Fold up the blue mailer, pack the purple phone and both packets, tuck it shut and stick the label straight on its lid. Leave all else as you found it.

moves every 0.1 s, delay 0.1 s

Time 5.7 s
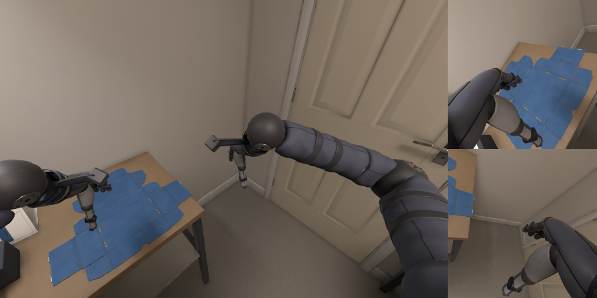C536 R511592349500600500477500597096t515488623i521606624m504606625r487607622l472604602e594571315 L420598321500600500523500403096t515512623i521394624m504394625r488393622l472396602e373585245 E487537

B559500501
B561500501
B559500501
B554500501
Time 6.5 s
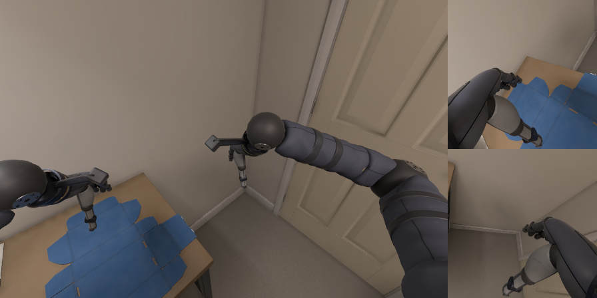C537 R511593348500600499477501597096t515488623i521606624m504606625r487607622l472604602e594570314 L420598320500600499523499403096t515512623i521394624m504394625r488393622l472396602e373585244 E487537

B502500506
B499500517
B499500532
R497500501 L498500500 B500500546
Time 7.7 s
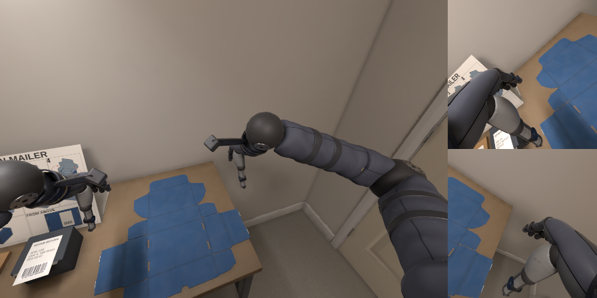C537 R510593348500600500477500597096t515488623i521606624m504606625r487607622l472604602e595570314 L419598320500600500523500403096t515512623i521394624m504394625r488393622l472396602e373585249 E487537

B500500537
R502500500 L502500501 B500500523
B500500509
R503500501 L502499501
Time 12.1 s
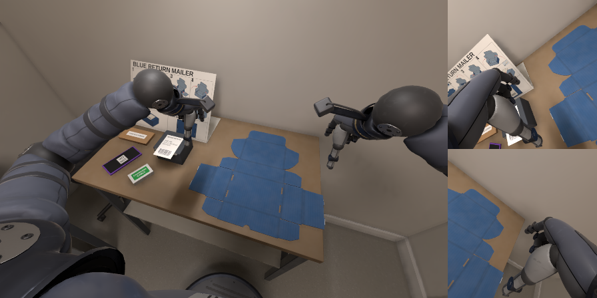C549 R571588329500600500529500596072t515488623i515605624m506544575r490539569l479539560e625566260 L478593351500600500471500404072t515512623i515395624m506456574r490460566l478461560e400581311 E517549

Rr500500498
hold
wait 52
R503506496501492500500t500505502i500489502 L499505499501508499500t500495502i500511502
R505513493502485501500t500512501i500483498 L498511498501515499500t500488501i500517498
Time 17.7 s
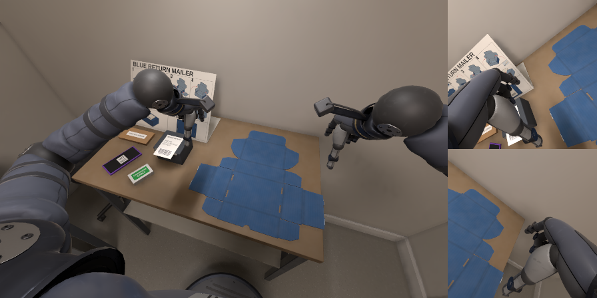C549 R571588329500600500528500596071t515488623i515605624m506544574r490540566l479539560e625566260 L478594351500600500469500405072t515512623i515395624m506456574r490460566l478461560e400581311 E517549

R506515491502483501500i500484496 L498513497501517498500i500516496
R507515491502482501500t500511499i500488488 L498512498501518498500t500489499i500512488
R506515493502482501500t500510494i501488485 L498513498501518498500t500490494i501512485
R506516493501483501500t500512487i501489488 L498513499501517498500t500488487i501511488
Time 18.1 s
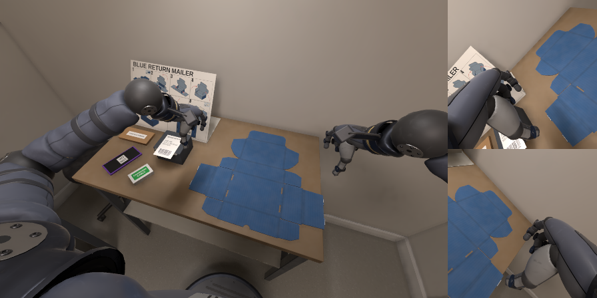C549 R574595326499600503501497600046t515502624i515583616m506544574r490540566l479539560e631569248 L477600350502600501445502417046t515498624i515417616m506456574r490460566l478461560e392580304 E517549

R506516492501483501500t500511484i501490494 L498513499501517498500t500489484i501510494
R507515492502482501500t501511488i501498499 L498513498500518498500t501489488i501502499
R507515492502482501500t501510495i500499500 L498513497500518499500t501490495i500501500
R506515493501483501500t500505499i501494498m500500499r500501499l500501499 L498513498501517498500t500495499i501506498m500500499r500500499l501500499
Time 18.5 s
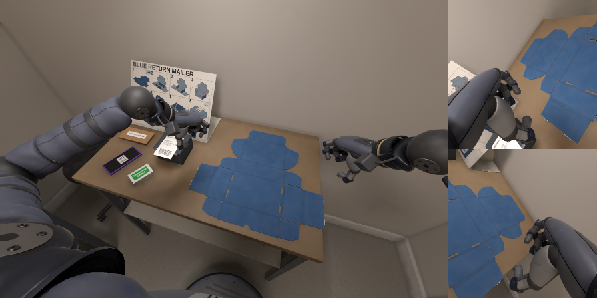C549 R576602322497600504474495596026t516517608i517573608m506544574r490540566l479539560e634569236 L477605349505600501424504435026t516483608i517427608m506456574r490460566l478461560e387579299 E517549

R506516493501483501500t500501499i500497500m501500500r500501500 L498513499501517498500t500499499i500503500m500500499r500499500
R506516493502483501500t500502499m501500500 L498513499501517498500t500498499m500500501r500499500
R507515492502483501500m500500501 L498512498501518498500m500500501r500500501
R507515492502482501500t500503499i500496499m499500500 L498513498501518498500t500497499i500504499m501500500r500501500
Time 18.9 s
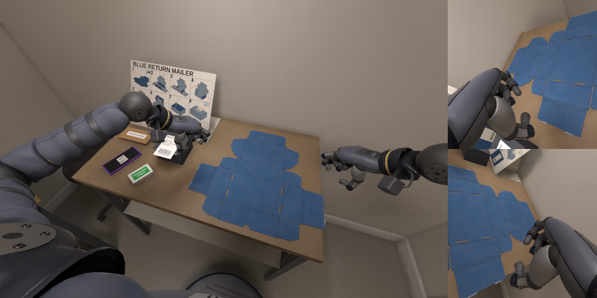C549 R579609319494600505450492586020t516522607i517570607m507544574r490541566l479539559e636569229 L476611349508600500410508457020t516478607i517430607m506457574r490459566l479461559e385579296 E517549

R507515493502482501500t501509497i502489496m499500497r500500497l500500498 L498513498501518498500t501491497i502511496m500500497r500500497l500500498
R506516493501482501500t501500500i500501500m500500499r500499500l500500501 L498514498501518499500t501500500i500499500m500500499r499500500l500500501
R506517493501483501500m500500501 L498515499501517499500m500500501r500500501l500500501
R506518493502483501500r500500502l500500501 L498517499501517498500m500500502
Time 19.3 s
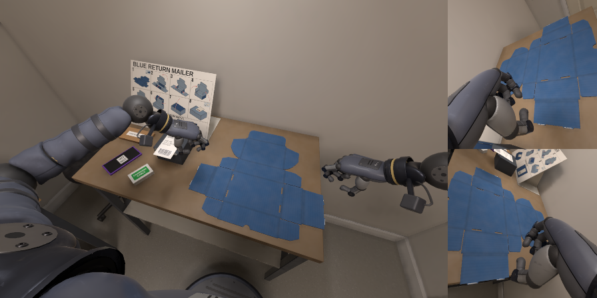C549 R582616316491599506429490569013t517526605i518566606m506543573r490540565l478539559e636571225 L475617348511599500402510484013t517474605i518434606m506457573r490460565l479461559e386582296 E517549

R507521493502482500500 L498519498501518498500
R507525493502482500500e498506504 L498523498501518499500
R506534493501484501500 L499532499501517499500
R505543494501486501500 L499540499501514499500
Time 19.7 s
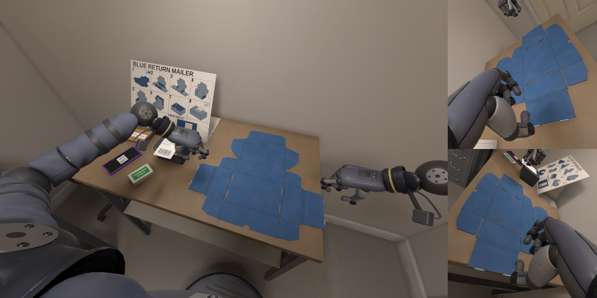C549 R585626313488599506413487548018t517523606i517570607m506543574r490540566l478540559e635574226 L474627347513599498401513511018t517477606i517430607m506457574r490460566l479461560e390587297 E517549

R503549496501492500500 L499547499500509500500
R502547498 L499547500
R501529499500499500500 L500529500
R500509500 L500509499501500500500
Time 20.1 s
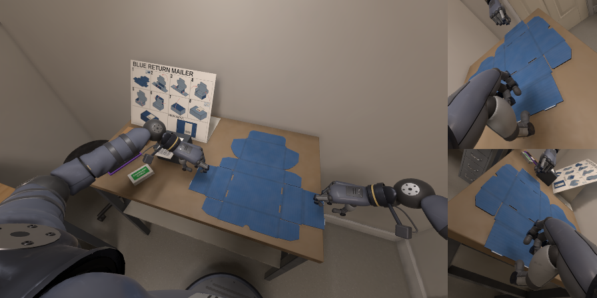C549 R586647311487599505409486539018t517523606i517570607m506543574r490540566l478540559e632582228 L474646347513599496403514522019t517477606i517430607m506457574r490460566l479461560e396595297 E517549

hold
L499499500
hold
L500500500
R500502500 L501504500
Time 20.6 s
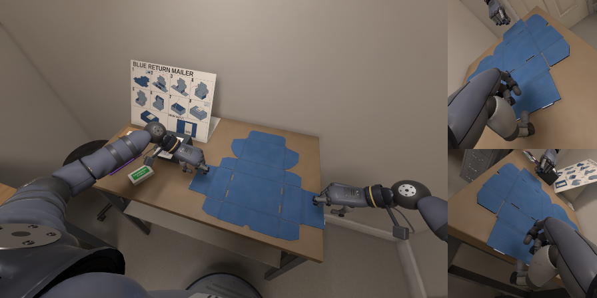C549 R586647311487599505409486538018t517523606i517570607m506543574r490540566l478540559e631583228 L474647347514599497403514522019t517477606i517430607m506457574r490460566l479461560e396596296 E517549

R500506501 L502511501
R499509501 L502514501
R500511501 L502512500
R500508501 L501507499
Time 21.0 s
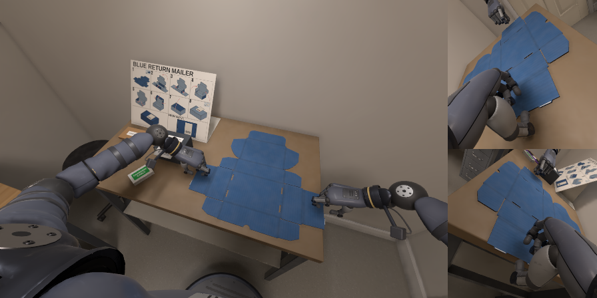C549 R585649312487599505409486538018t517523606i517570607m506543574r490540566l478540559e631584229 L475651347514599497403514522019t517477606i517430607m506457574r490460566l479461560e397597296 E517549

R500503500
hold
hold
hold
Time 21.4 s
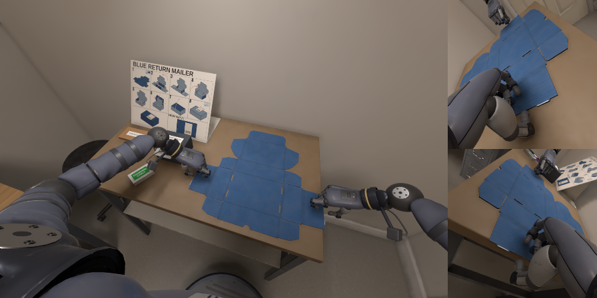C549 R586652312487599505409486538018t517523606i517570607m506543574r490540566l478540559e630585229 L475653347513599497403514522019t517477606i517430607m506457574r490460566l479461560e398598296 E517549

L500502500
L500504500t499499500
L500504500t499500501
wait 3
R500500501
R500500502 Lt500501502
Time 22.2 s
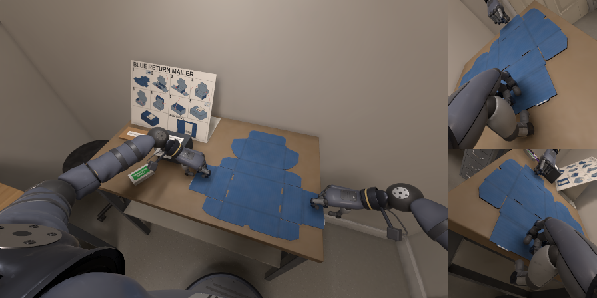C549 R586652312487599505409486538018t517523606i517570607m506543574r490540566l478540559e630585229 L475653347513599497403513522018t517476605i517430607m506457574r490460566l479461560e398598296 E517549

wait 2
Lt499501502
hold
L501504500t499501502
R500502501 L504503499t499501502
R499504501 L507503498t499501503
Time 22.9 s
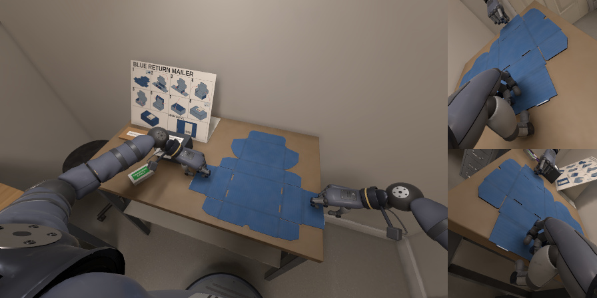C549 R586652312487599505409486538018t517523606i517570607m506543574r490540566l478540559e630585230 L475653347513599497403513522018t517476606i517430607m506457574r490460566l479461560e398598296 E517549

R499504501 L508503498
R499504501 L509502497
R496502501 L510503496
R493500502 L509502497e502500502
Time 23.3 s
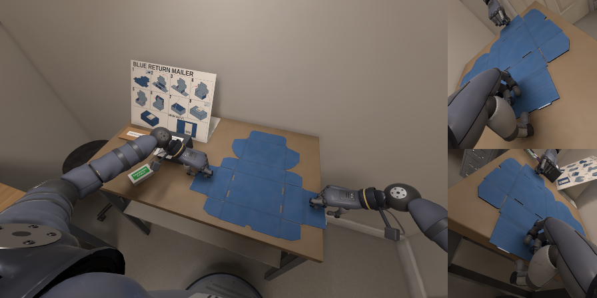C549 R585653312487599505409486538018t517523606i517570607m506543574r490540566l478540559e630586230 L478652346513599497403513522020t516478608i517430607m506457574r490460566l479461560e399599297 E517549

R494496503 L508499498t501498500
R495492503 L507495498t502496499
R495488504t499503499 L507491499t502494498
R494486504t499504498 L507486500t501492496
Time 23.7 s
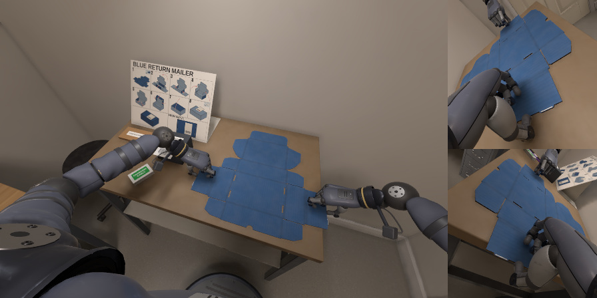C549 R584652313487599505409486538021t517521608i517570607m506543574r490540566l478540559e630586230 L480651346512599497403513522024t516482610i517430607m506457574r490460566l479461560e399598298 E517549

R492486504t499505498 L508485499t501491496
R491487505t500506497 L510487499t500489495
R490488506 L512488499t500489495
R488490506t500507498e500497507 L514489498t500488495
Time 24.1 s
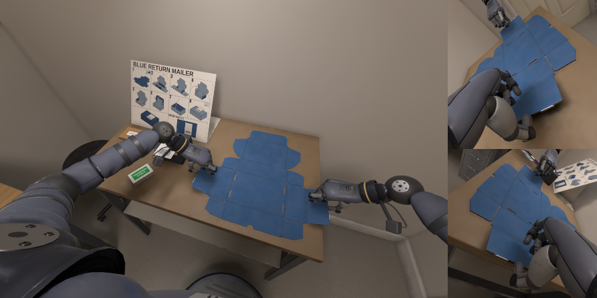C549 R583645315487599505409486538021t517520607i517570607m506543574r490540566l478540559e630584232 L482646346513599497403513522024t517482608i517430607m506457574r490460566l479461560e400597299 E517549

R487492506t500507498e500497507 L515491497t500488496
R487494506t500508498 L515494497
R490498505t499508498 L511499498t500491499
hold
